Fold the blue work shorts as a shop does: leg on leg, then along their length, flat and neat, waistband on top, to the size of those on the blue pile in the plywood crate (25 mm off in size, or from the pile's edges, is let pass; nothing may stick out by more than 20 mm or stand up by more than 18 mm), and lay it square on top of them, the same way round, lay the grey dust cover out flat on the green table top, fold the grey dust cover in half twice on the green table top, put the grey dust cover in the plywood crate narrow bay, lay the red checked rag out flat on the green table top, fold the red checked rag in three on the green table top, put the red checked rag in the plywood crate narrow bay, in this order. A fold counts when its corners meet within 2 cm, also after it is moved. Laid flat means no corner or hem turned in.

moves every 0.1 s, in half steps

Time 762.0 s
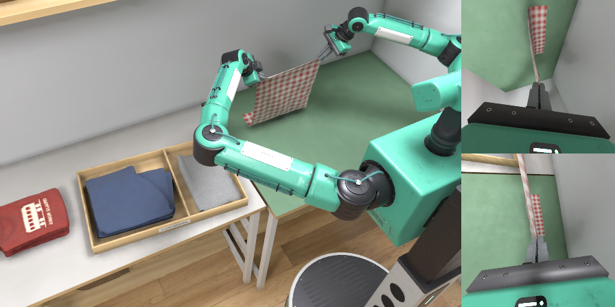C549 R597757594456588514459466585002e711723564 L537757565551571549476458587002e491718446

R525544451497500499500e531516496 L525546451502508504500
R523550451e526522496 L522550450502508504500e489524474
R522548454e524520496 L523548451502508504500
R524550453497500499500 L523548451502508504500
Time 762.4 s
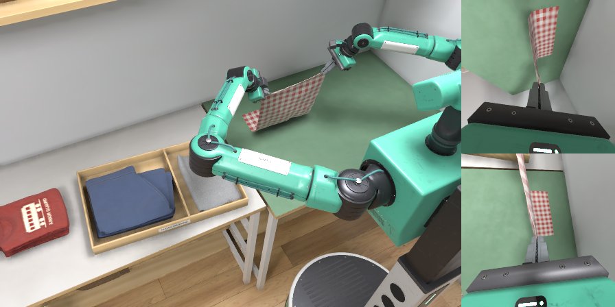C549 R602768584456589513459467585002e718726562 L542768555552572547482456588002e488722440

R524544453 L522542454503508503500
R523548451 L523548451504510505500
R522548454502500499500 L524548453507512506500
R522548454504500500500 L524548453508514508500
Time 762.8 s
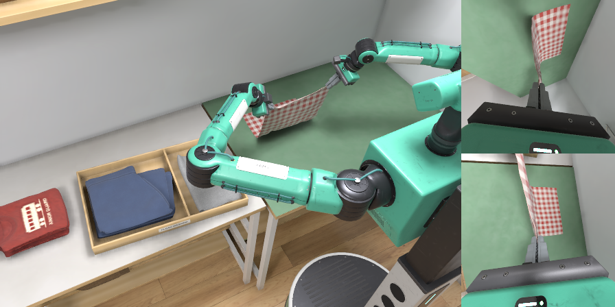C549 R607777575456589513459468585002e723731561 L546777545553572545489453587002e487726433

R522548454505500502500 L522546454508514508500
R522548454 L523548451508514508500e497514482
R525550455503498501500 L522548454509514507500
R523548456505498502500 L522548454510516509500
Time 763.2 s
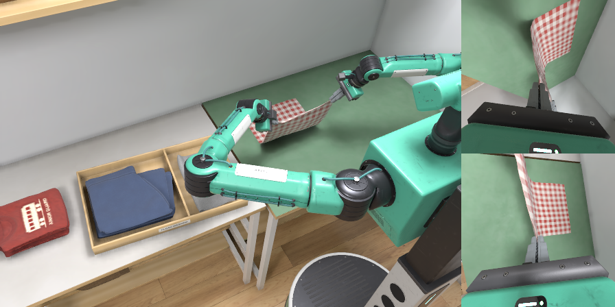C549 R611788566455588515460465584002e729736559 L551788536553572545500447585002e486730428

R522550454505500502500 L522548454510516509500
R522548454505500502500 L522546454510514509500
R522548454505500502500e516520491 L522548454508514508500
R522548454505500502500e513524490 L522548454508514508500
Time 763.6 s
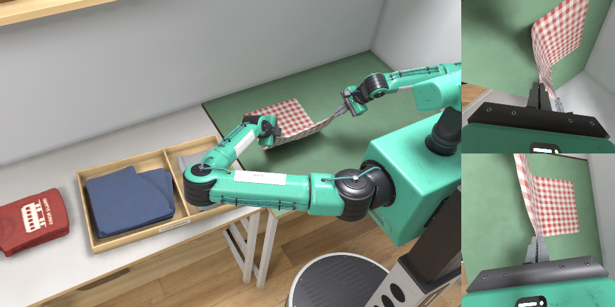C549 R615797557454587518460461583002e733741557 L555797528553572544511442581002e485734423

R522548454e515530489 L522546454509516507500
R522548454503500503500e514532488 L522548454510516509500
R522546454505500502500 L522546454510514509500
R522546454507500501500 L524544453510516509500
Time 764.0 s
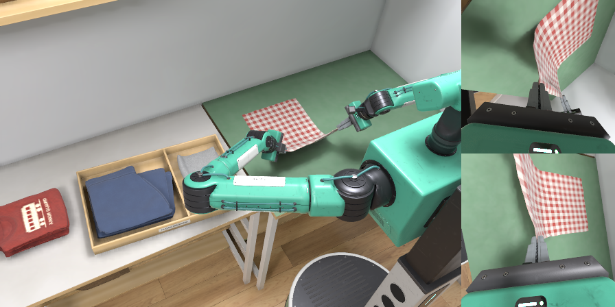C549 R620808547452585521461458582002e736748554 L560808518554572543524438574002e485737419

R524548453509500501500 L522546454510520509500
R522546454510502502500 L522544454510524509500
R524546453510502502500 L522546454510524509500e502516495
R524544453509502501500 L522544454510522509500e501510497
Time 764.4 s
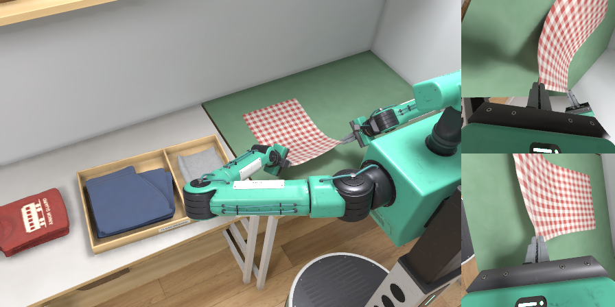C549 R625818537451583527462452579002e738756551 L564818508556573540540435565002e485741417

R522544454511502500500 L522544454511522511500
R522546454511502500500 L521544452511524511500
R522548454510502502500 L521546452510524509500
R520548455512502502500 L522546454511524506500
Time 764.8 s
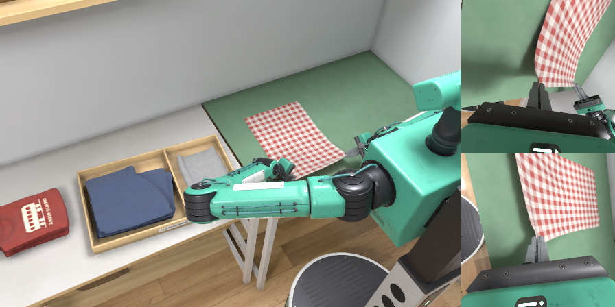C549 R629828528451581533464447576002e739766546 L569828499557574536554433551002e486744416

R520546459512502502500 L522546454509524507500
R518544465512502502500 L519542457509524507500
R517540469512502502500e498536479 L517536463509522505500
R513530475509502501500 L514530470506516504500
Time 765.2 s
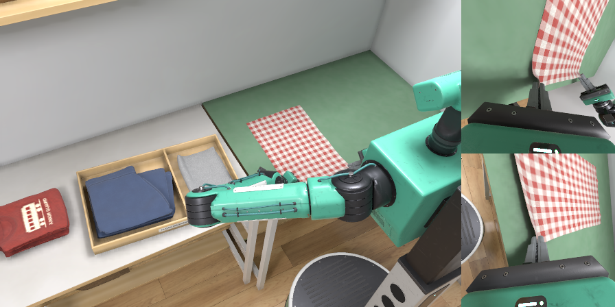C549 R633838520451577540465440572002e739775541 L573837490560574531564433537002e486748415

R508520484506502500500 L509520481503510503500
R505510491 L506508489501506502500
hold
hold
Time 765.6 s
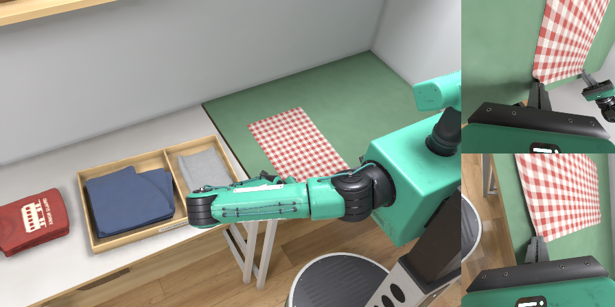C549 R634841518451576543466438571002e739778539 L574840488560574529567433533002e487750415

hold
hold
R502498499501500502511 L502498499502500499511
hold
R501498497500500500500 L499498498
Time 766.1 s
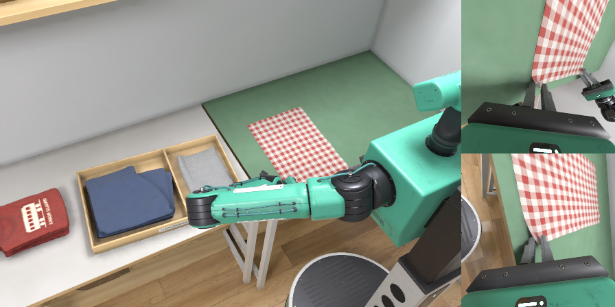C549 R634840519451575543466438570013e739778539 L574840488561574530566433532013e487750415

hold
hold
R502500495
R504498494 L499496498
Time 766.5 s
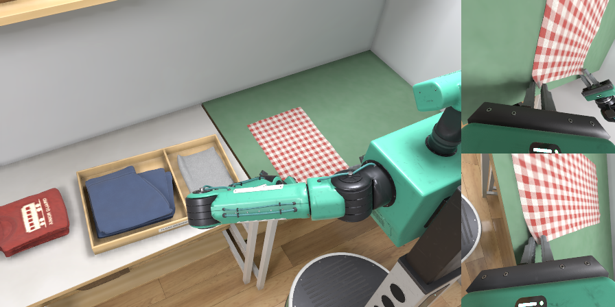C549 R634840518451576543466438570013e739778539 L574840488561574530566433532013e487750415

R503496492 L498494496
R503494492500500500505 L496492495501500502505
R509492485 L480490489
R517488478500500500505 L467488483501502502504e496478474
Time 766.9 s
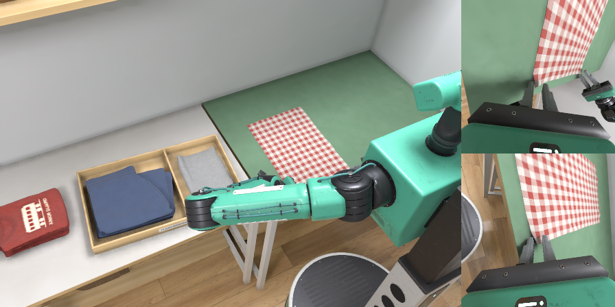C549 R635839516451576543466438571022e740778539 L570838486560574530567433532022e486748412

R515484479497502497500 L472484484502510506500
R507480486492502492500 L487480490507518512500
R502478495489502489500 L497476497509524518500
R499476498487504490504 L499474498511526521504
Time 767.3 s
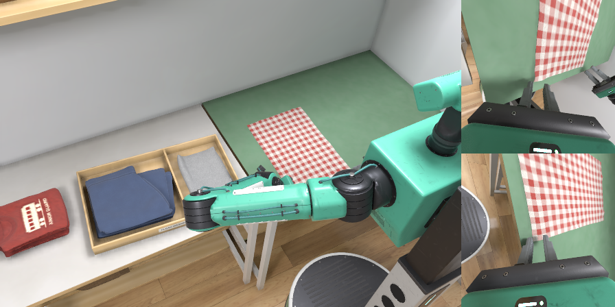C549 R637836514455580540464443574021e739777540 L567835485557577526575437521022e485744410

R497476499487504490500 L504472498513528521500
R497476499489502489500 L504472498513528521500
R497474499489502489500 L504474500513528521500
R497476497488504488505 L505474502513528521504
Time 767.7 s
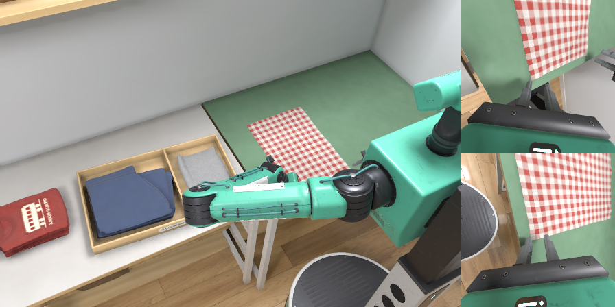C549 R636830514463587533461454580031e735775543 L568829485549584522587450497030e485741411

R495480498488504488500e469486526 L507478501511528521500
R496480500489502489500 L506480500510528520500
R496482500489502489500 L506484500508530518500e499482533
R497484497489502489500 L506484500505530517500
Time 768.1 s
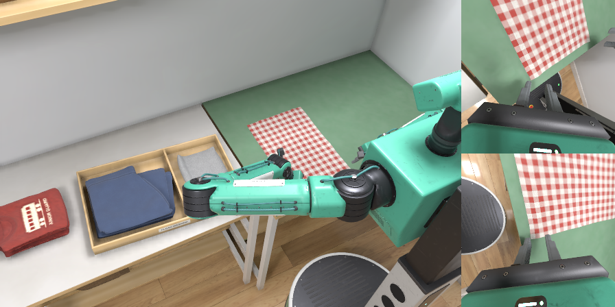C549 R635827514471592526459464584030e730772547 L569825485541589518590464475030e485738416

R497486499489502489500 L506486500501532519500
R496486500489502489503 L506486500501532519503
R496486500492502490500 L509486501501532517500
R496486500492500490500 L509486501501532517500
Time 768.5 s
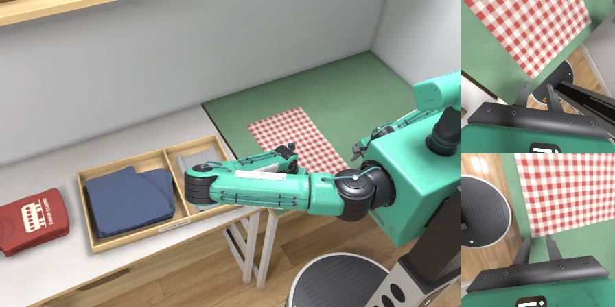C549 R634824514479596520458473587033e725770550 L570822486533594511586475454033e485735425

R496486500489500489500 L511488500501532517500
R494486500489500489500 L512488502501532517500
R494488500492502490500 L512488504501532517500
R493488499492502490500 L510488504501532519500
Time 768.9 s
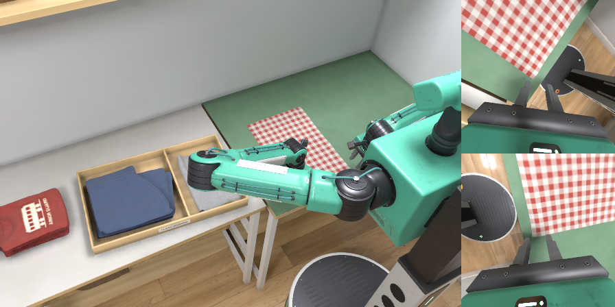C549 R632821514486598513457482588033e721768552 L572820486522597504575486436033e487733436

R495488498491502489500 L512490504501532519500e520480565
R494488500489500489503 L512492504501532517503
R494490502489500489500 L513492505501532517500
R494492500492502490500 L513492505501532517500
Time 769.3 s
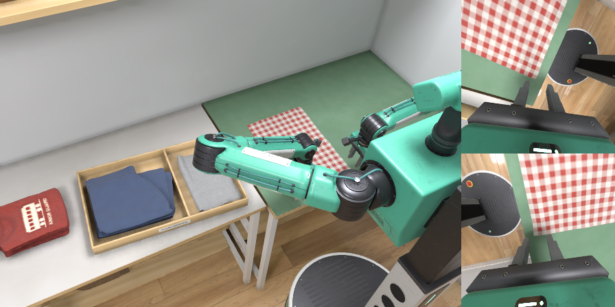C549 R631819515494600506456492590036e716767554 L574819488510599501559495420036e491729448

R493492499492502492500 L513494505501530517500
R494494500492500492500 L510496504502526514500
R496496500495500493500 L510498502500520511500
R497496499496500495500 L507498501500512506500
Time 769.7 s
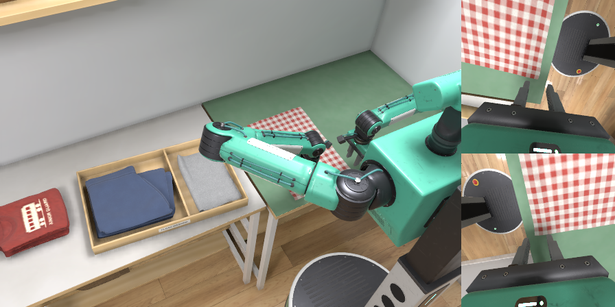C549 R629819515499600501457499590036e712767555 L576818489501600500545499411036e496727458

L504498500500506504500
hold
L502500499500500500500
hold
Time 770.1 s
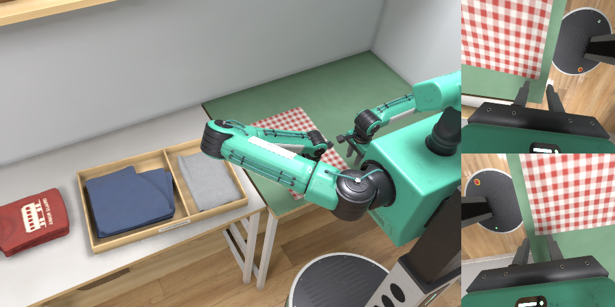C549 R629818515500600500457500590036e712767555 L577818489500600500544500410036e497727460

R501500497
R501510497e498506501 L499508498e500506500
R502524499e499520503 L501524497e500522500
R500540500e498540501 L501540497e500540500
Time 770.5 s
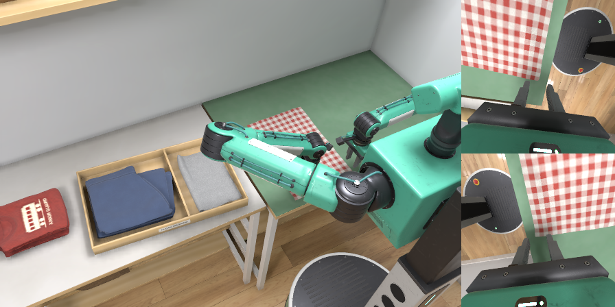C549 R629822515500600500457500590036e712768555 L577822489500600500544500410036e497729460

R500550500e499550498 L501550497e500550500
R501556497e501550497 L500556500e501554502
R501552497e501546497 L502552499e501550502
R502540499e500540500 L501538497e500540500
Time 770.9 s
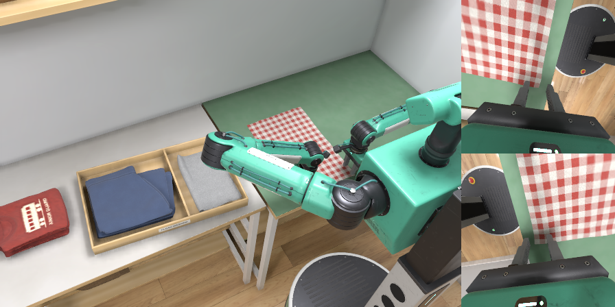C549 R629833515500600500457500590036e712779555 L577833489500600500544500410036e497740460

R502530499e499538503 L501530497e499536498
R501522497e497532503 L501522497e498528496
hold
L500500500
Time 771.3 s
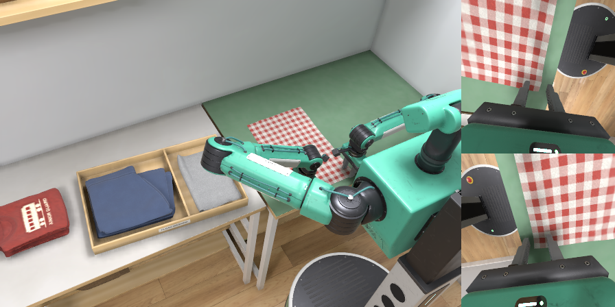C549 R629837515500600500457500590036e712785556 L576837489500600500544500410036e497745460

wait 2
R502500499
R502500499 L501500497
R503504497 L503504497
R505510496 L503510497
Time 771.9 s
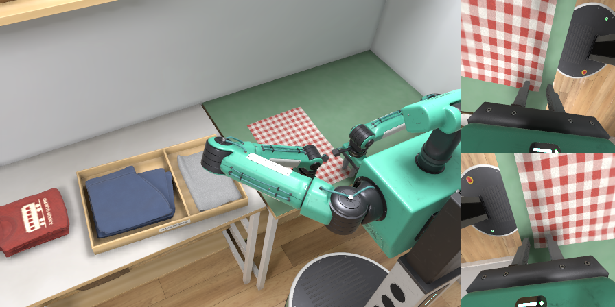C549 R629837515500600500457500590036e712785555 L576837489500600500544500410036e497745460

R507516495 L504518498
R508520492 L504520498
R508520492 L506518498
R506516493 L506516498
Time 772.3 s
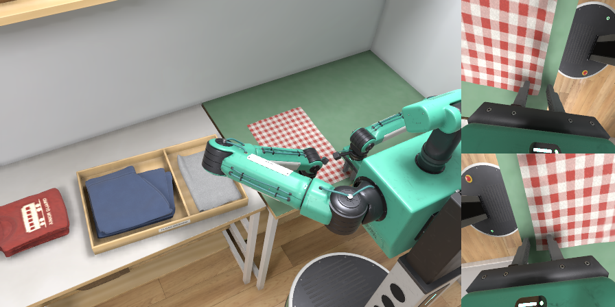C549 R631842513500600500457500590036e713787554 L577841489500600500544500410036e498748461

R505512496 L504512498
R503506497 L501506497
R501502497 L501502497
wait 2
R501504497 L501504497
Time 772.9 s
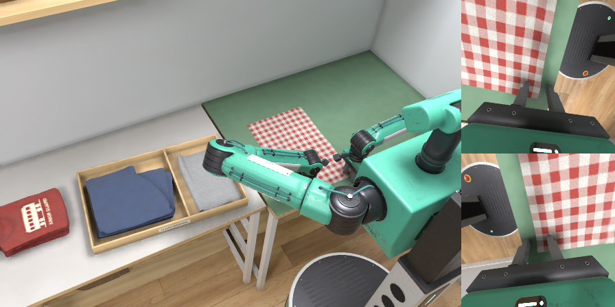C549 R631843513500600501457499590037e714788554 L578843489500600500544500410036e498750461

R501506497499500498495 L501506497500502500495
R502506499 L500506500
R500506500497500499494 L500506500497500499494
R500506500 L500506500
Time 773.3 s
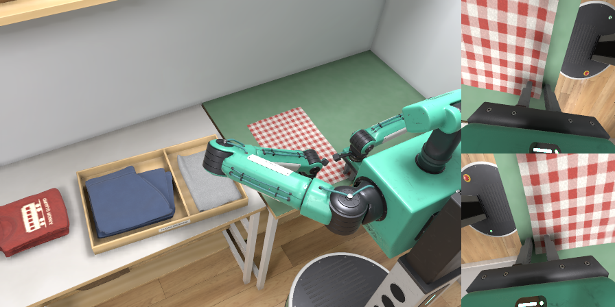C549 R631843514500600501457499590026e714787554 L577843489500600500543501410025e498750462

R500506500498500501495 L500506500499500498495
R499506503
R501506502499500498494 L500506500498500501495
R499506503 L499506503498500501500
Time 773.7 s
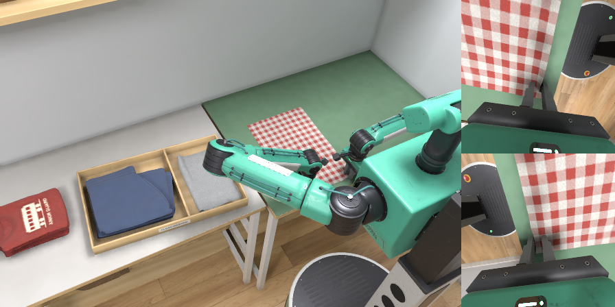C549 R631843514500600501456500590017e714787554 L577843490499600501543501410016e498750462

R499506503499500498494 L499506503497500499494
R498506505 L499506503499500498500
R499506507500502500495 L498506501499500498497
R497506508 L499506503
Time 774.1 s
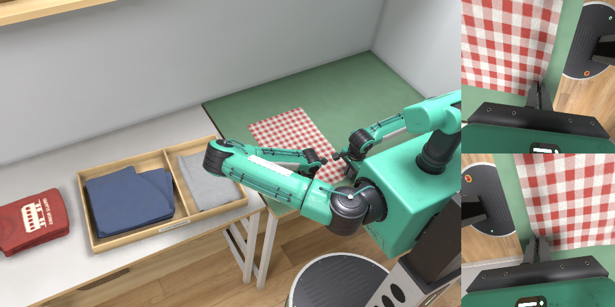C549 R630843514500600500457500590006e713787554 L577843491500600501543500410005e498749461

R499508509 L499506503
R501506508500500500495 L497506503
L498506505500500500495
hold
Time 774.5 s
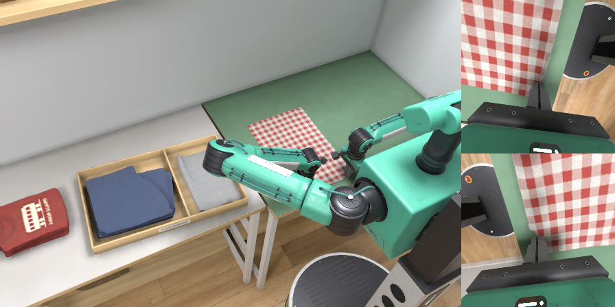C549 R630843515500600499457501590002e714787554 L576843491500600500543500410002e498749461

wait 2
R500496506 L498496505
R501484508 L497482508
R498466512 L496466510
R495452515 L494452516
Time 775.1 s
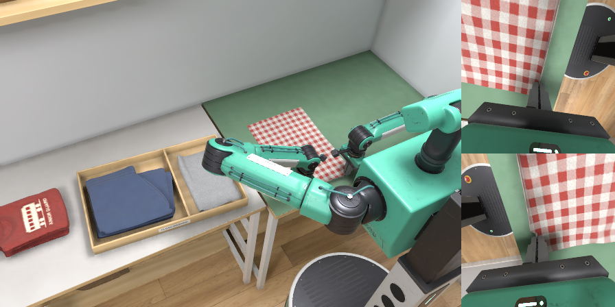C549 R629840517500600500457500590002e714785555 L576840493500600500543500410002e498747461

R490450524 L490450524e502460499
R486452534 L486452534
R485456537497500499500 L485456537497500499500
R485456537497500497500 L485456537496500500500
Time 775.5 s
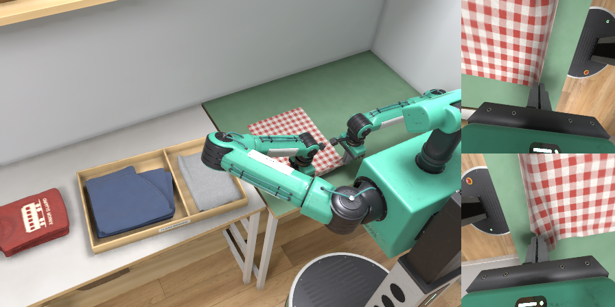C549 R627830524500600499457501590002e713780557 L573830499501600500543499410002e497739460

R485460537495500498500 L485460537495500498500
R484460539495500498500 L486462538495500498500
R484466539492500497500 L483466542492500497500
R483470542491500495500 L483470542490500496500
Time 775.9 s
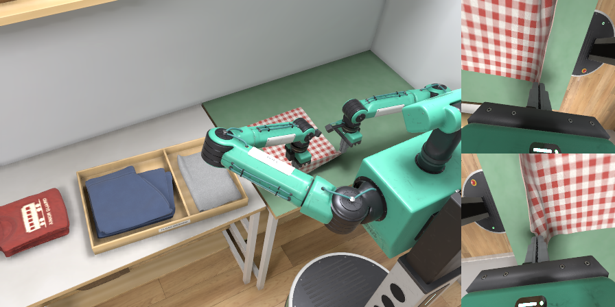C549 R623822532502600495457506590002e711775559 L570822508502600495543494410002e498735460

R482474544489500494500 L482474544487500495500
R481476547486500493500 L482476546487500495500e512494519
R482482546486500493500 L482482546486500493500e513496521
R482486544486500493500 L481488547486500493500
